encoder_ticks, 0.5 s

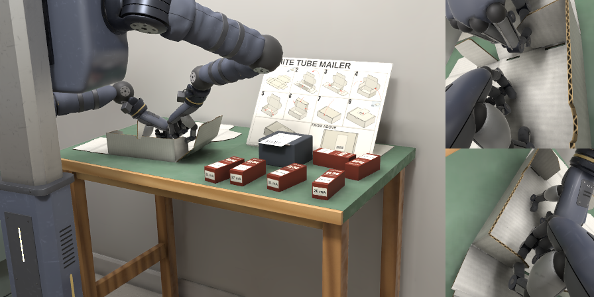R joints 62 32 -93 91 76 -46 -31, 474 -51 840, 8 -14 -99, 4 99 -14, 0, tips 18 35 106, 19 51 108, 6 45 62, -10 42 56, -22 42 51. L joints 22 21 -40 88 46 -58 -28, 497 55 799, 2 0 -100, -50 86 -1, 27, tips 16 -18 106, 16 -77 107, 6 -44 75, -10 -40 66, -22 -39 60. Torso joints 781. Base. Camera -1080 -984 1355, 85 44 -28, 45 -89 -4
2753,2411,989,3088,2910,1527,1694,0,18,35,106,19,51,108,6,45,62,-10,42,56,-22,42,51,2299,2283,1589,3047,2568,1388,1728,27,16,-18,106,16,-77,107,6,-44,75,-10,-40,66,-22,-39,60,781,0,0,2048

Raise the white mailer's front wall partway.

2756,2406,992,3074,2919,1523,1684,18,17,23,106,17,70,108,6,44,69,-10,41,60,-21,40,54,2296,2286,1588,3051,2570,1381,1732,30,19,-16,106,16,-77,109,6,-44,75,-10,-40,66,-21,-39,60,780,0,0,2048
